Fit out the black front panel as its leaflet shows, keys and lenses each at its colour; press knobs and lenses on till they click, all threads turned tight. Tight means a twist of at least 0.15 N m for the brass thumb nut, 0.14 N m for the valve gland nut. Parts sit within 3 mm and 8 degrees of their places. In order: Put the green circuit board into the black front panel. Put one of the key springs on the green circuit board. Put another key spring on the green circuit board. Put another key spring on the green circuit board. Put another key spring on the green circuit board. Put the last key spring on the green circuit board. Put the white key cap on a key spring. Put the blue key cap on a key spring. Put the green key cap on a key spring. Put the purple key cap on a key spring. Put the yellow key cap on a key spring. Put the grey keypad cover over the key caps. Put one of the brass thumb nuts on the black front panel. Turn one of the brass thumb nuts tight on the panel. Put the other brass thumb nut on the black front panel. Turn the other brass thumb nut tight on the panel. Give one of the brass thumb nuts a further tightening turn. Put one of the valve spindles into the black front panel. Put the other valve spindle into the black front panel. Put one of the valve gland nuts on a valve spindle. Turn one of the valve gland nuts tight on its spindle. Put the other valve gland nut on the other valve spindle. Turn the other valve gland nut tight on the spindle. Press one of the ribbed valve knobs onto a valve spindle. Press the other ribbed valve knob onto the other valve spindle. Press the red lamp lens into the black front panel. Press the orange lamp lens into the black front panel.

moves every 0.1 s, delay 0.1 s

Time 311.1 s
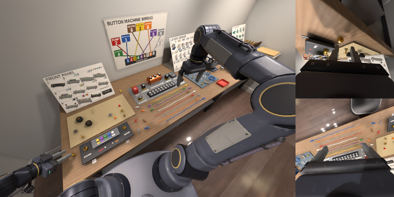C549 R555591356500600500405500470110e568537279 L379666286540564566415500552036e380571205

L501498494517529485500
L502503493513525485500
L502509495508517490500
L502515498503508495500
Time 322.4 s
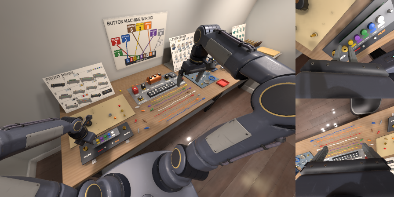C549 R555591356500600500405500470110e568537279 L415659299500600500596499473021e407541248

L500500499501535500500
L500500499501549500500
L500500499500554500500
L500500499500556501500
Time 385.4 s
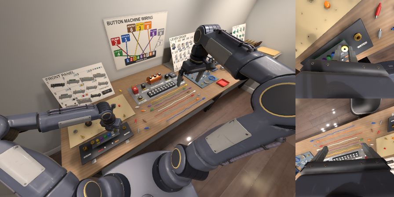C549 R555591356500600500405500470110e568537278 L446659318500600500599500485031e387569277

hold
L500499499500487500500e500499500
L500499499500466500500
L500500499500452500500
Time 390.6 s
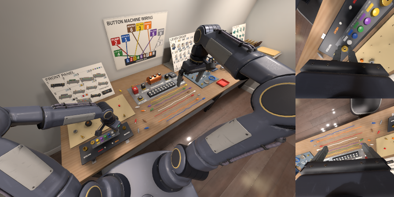C549 R555591356500600500405500470110e568537278 L446659318500600500421500561020e404552273

L500499499500555500500
L500499499500554500500
L500499499500553500500e485512503
L500499499500554500500
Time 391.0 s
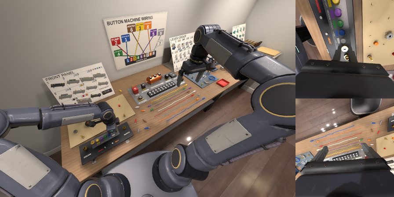C549 R555591355500600500405500470110e568537278 L446660318500600500490500600020e398556274

L500499499500554500500
L500499499501553500500
L500499499500555500500e486514502
L500499499500555500500
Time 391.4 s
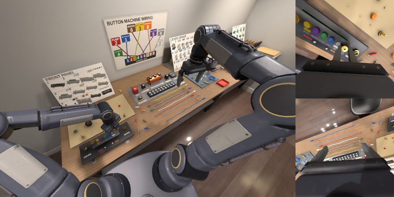C549 R555591355500600500405500470110e568537278 L446660318500600500566500575020e393562276

L500499499500554500500
L500499499501555500500
L500499499500555500500e487516503
L500499499500542500500
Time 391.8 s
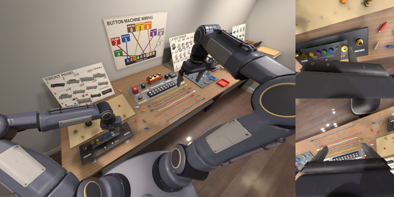C549 R555591355500600500405500470110e568537278 L446660318500600500600500503020e388568277

L500499499500520500500
hold
hold
L500499499500500500510
L500499499500500500508
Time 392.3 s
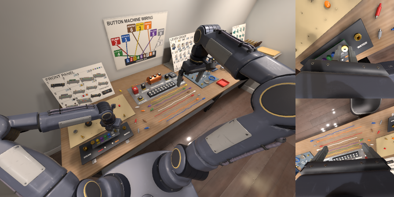C549 R555591355500600500405500470110e568537278 L446660318500600500599500486020e387570277

hold
hold
hold
hold
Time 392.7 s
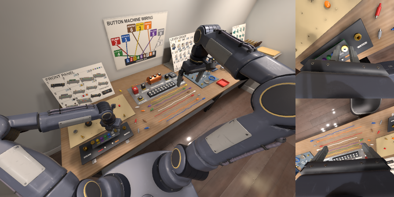C549 R555591355500600500405500470110e568537278 L446659318500600500599500486028e387570277

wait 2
L500499499500477500500
L500499499500454500500
L500499499500446500500e509486497
L500499499500446500500
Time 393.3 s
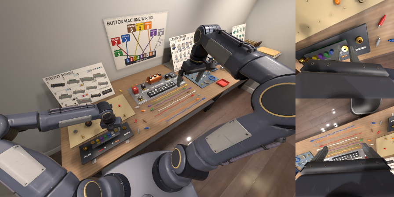C549 R555591355500600500405500470110e568537278 L446659318500600500596500529028e390565276

L500499499500445500500
L500499499501446500500
L500499499501446500500e510489497
L500500499500446500500
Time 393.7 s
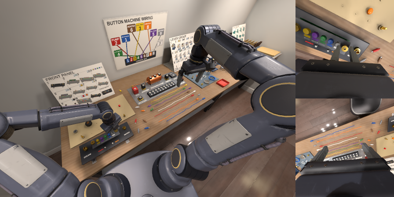C549 R555592355500600500405500470110e568537278 L446660318500600501544500590028e395559275

L500500499500446499500
L500499499500445499500
L500499499500444500500
L500499499500445500500
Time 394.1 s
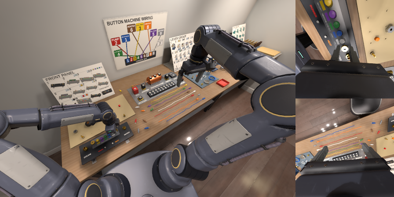C549 R555591356500600500405500470110e568537278 L446660318500600501465500594028e401554274

L500499499500445500500
L500500499500450500500e509494499
L500501499500468500500
L499503499500488500500
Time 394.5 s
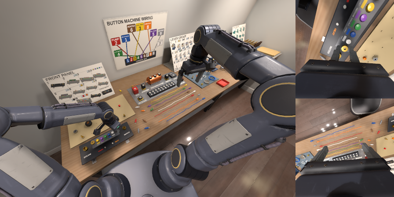C549 R555591356500600500405500470110e568537278 L446660318500600501410500544028e405551273

hold
hold
hold
L500500499500500500472
hold
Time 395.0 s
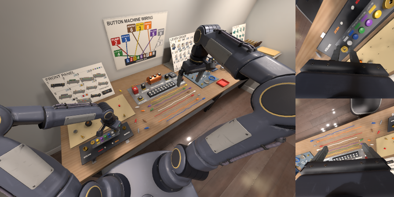C549 R555591356500600500405500470110e568537278 L446660318500600500408500539028e405551274

hold
hold
hold
hold
hold
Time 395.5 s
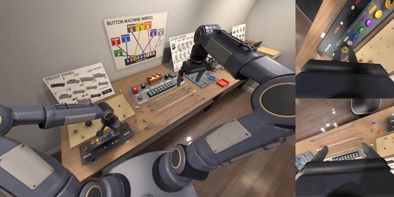C549 R555591356500600500405500470110e568537278 L446661318500600500408500539021e405551274

hold
L500499499500510500500
L500499499500526500500
L500499499500537500500
L500499499500540500500
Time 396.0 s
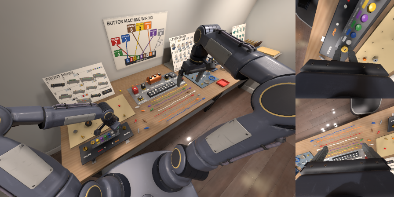C549 R555591356500600500405500470110e568537278 L446660318500600500425500566021e403553274

L500499499500532500500
L500499499500516500500
hold
hold
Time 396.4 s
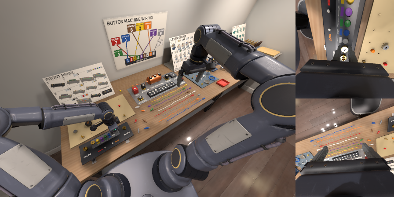C549 R555591355500600500405500470110e568537278 L446660318500600500447500585020e402554275

L500499499500517500500
L500499499500534500500
L500499499500541500500
L500499499500539500500e488510502
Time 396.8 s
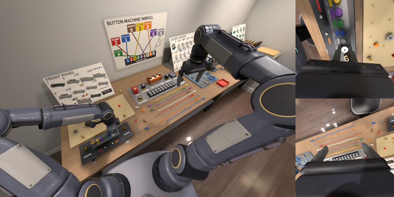C549 R555591355500600500405500470110e568537278 L446660318500600500484500599021e399556275

L500500499500525500500
hold
hold
hold
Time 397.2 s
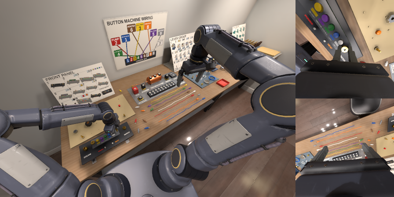C549 R555591356500600500405500470110e568537278 L446660318500600500506500600020e397558275

L500500499500500500510
L500500499500500500509
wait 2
L500499499501488500500
L500499499501466500500
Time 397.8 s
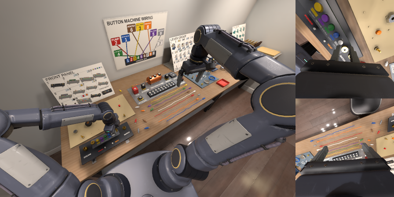C549 R555591356500600500405500470110e568537278 L446661318500600500504500600029e398557275

L500499499500451500500
L500499499500446499500
L500499499500446499500
L499499499500445500500e511492499
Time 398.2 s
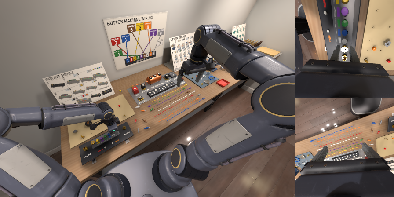C549 R555591356500600500405500470110e568537278 L446660318500600500437500578029e403552274

L500500499500458500500
L500500499500480500500
hold
L499499499500500500500
